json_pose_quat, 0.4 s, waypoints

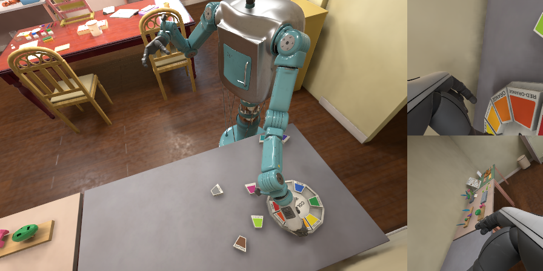R 465 -174 406, 32 94 -14, 92 -34 -19, 96, tips 15 -12 123, 21 106 124, 4 106 125. L 404 667 63, -52 33 -79, -53 -84 0, 40, tips 15 -9 124, 15 -84 126, 7 -43 74. Base. Camera 733 652 867, -29 -54 -79, -80 59 -11
{"right": {"position": [0.465, -0.174, 0.406], "rotation": [0.433, -0.654, -0.375, -0.494], "gripper": 0.096, "thumb": [0.015, -0.012, 0.123], "index": [0.021, 0.106, 0.124], "middle": [0.004, 0.106, 0.125]}, "left": {"position": [0.404, 0.667, 0.063], "rotation": [0.090, -0.908, 0.264, 0.313], "gripper": 0.040, "thumb": [0.015, -0.009, 0.124], "index": [0.015, -0.084, 0.126], "middle": [0.007, -0.043, 0.074]}, "base": [0.000, 0.000, 0.000]}

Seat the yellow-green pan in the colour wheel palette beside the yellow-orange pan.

{"right": {"position": [0.465, -0.175, 0.406]}, "left": {"position": [0.515, 0.568, 0.074], "rotation": [0.097, -0.903, 0.308, 0.284], "thumb": [0.015, -0.008, 0.124], "middle": [0.007, -0.043, 0.073]}}
